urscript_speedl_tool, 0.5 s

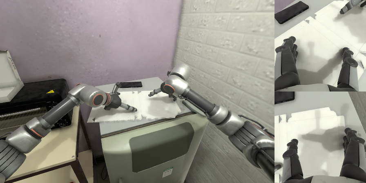R 154 416 634, -15 83 53, 99 13 9, 126, tips 0 -76 145, 23 74 147, 0 74 147, -23 76 146. L -71 430 577, 48 61 63, 74 10 -67, 126, tips 0 75 145, 23 -74 147, 0 -74 147, -23 -75 145. Base. Head -9 32. Camera 454, 0 52 85, 100 0 0

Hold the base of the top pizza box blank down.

speedl(in_tool([-0.003, -0.005, 0.004, -0.06, 0.00, -0.03]), a=5) # right
rq_move(0) # right
set_thumb([0.000, 0.000, 0.000]) # right
set_index([0.000, 0.000, 0.000]) # right
set_middle([0.000, 0.000, 0.000]) # right
set_ring([0.000, -0.005, 0.002]) # right
speedl(in_tool([0.000, 0.000, 0.000, 0.00, 0.00, 0.00]), a=5) # left
rq_move(0) # left
set_thumb([0.000, 0.000, 0.000]) # left
set_index([0.000, 0.000, 0.000]) # left
set_middle([0.000, 0.000, 0.000]) # left
set_ring([0.000, 0.000, 0.000]) # left
set_base([0.000, 0.000, 0.000])
set_head([0.00, 0.00])
